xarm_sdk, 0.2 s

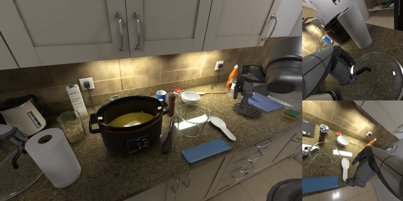R 425 -551 1212, 0 0 -100, 83 -56 0, 31, tips 13 18 134, 16 84 135, 6 47 80, -11 43 71. L 705 380 1017, 0 0 -100, 10 99 0, 35, tips 14 -25 134, 25 -76 135, 6 -76 135, -11 -77 132. Base. Camera 139 -36 1498, 78 -32 -53, -38 -92 0
right.set_servo_cartesian([424.6, -550.5, 1211.7, -179.9, -0.1, 55.9])
right.set_gripper_position(258)
right.move_thumb(13.1, 17.6, 134.4)
right.move_index(16.4, 83.9, 135.5)
right.move_middle(6.3, 46.5, 79.6)
right.move_ring(-10.9, 43.4, 71.2)
left.set_servo_cartesian([705.4, 380.3, 1016.8, 179.9, -0.2, 174.0])
left.set_gripper_position(290)
left.move_thumb(14.4, -24.8, 133.8)
left.move_index(24.7, -76.4, 135.2)
left.move_middle(6.4, -76.3, 134.9)
left.move_ring(-11.1, -77.1, 131.5)
base.move(0.0, 0.0, 0.0)

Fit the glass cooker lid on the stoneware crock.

right.set_servo_cartesian([423.8, -549.8, 1212.3, -179.9, 0.0, 55.8])
right.move_thumb(13.3, 18.2, 133.6)
right.move_middle(6.7, 46.6, 79.3)
left.set_servo_cartesian([704.7, 382.1, 1008.3, 179.9, -0.2, 174.1])
left.set_gripper_position(292)
left.move_thumb(14.8, -24.6, 133.8)
left.move_index(24.7, -76.3, 135.2)
left.move_ring(-11.1, -76.1, 131.5)
base.move(-0.4, 0.3, 0.0)
